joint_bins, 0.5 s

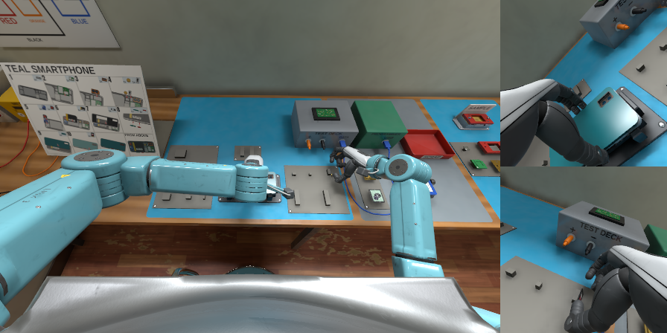R joints 8 13 12 102 39 -70 0, 476 -272 27, 1 43 -90, 100 -4 -1, 26, tips 16 19 106, 16 75 108, 7 43 74. L joints 62 13 -94 105 17 -92 93, 421 -12 51, 1 2 -100, -100 1 -1, 72, tips 15 -2 125, 21 -88 125, 4 -89 125. Torso joints 306. Base. Head 0 58. Camera 138 0 586, 53 0 -85, 0 -100 0

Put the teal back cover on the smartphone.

128 128 128 128 128 128 128 67 128 128 128 128 128 128 128 128 128 127 127 127 126 127 128 128 200 129 139 127 128 122 128 128 124 129 128 128 128 128 128 128
